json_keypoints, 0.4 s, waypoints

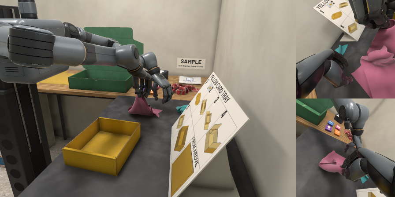R 511 41 135, -1 0 -100, 42 91 0, 0, tips 17 42 121, 24 57 124, 6 56 124, -13 52 121. L 592 175 65, -2 1 -100, -84 54 2, 34, tips 17 -21 124, 26 -72 125, 6 -72 124, -15 -73 121. Base. Camera 680 -813 444, -14 92 -35, 99 16 1
{"right": {"points": [512.8, 41.1, 255.3, 507.2, 32.1, 135.4, 515.6, 50.3, 135.3], "thumb": [17.3, 41.7, 121.5], "index": [24.4, 56.9, 123.9], "middle": [5.6, 55.6, 123.7], "ring": [-13.0, 52.1, 121.1]}, "left": {"points": [594.5, 174.4, 185.3, 569.4, 189.8, 65.8, 615.3, 160.6, 64.8], "thumb": [16.8, -21.3, 123.7], "index": [25.8, -72.4, 124.5], "middle": [5.6, -72.3, 124.5], "ring": [-14.9, -72.6, 121.2]}, "base": [0.0, 0.0, 0.000]}

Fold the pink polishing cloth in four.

{"right": {"points": [512.9, 41.0, 255.3, 507.2, 31.9, 135.4, 515.6, 50.2, 135.3], "thumb": [18.2, 46.4, 120.1], "index": [24.4, 52.1, 122.1], "middle": [5.6, 53.9, 122.9], "ring": [-13.1, 52.0, 121.1]}, "left": {"points": [586.2, 162.1, 154.0, 559.1, 175.8, 34.7, 607.9, 150.6, 33.3], "thumb": [16.8, -20.6, 123.5], "middle": [5.6, -72.6, 124.5], "ring": [-14.4, -72.4, 120.5]}, "base": [-0.1, 0.0, 0.000]}
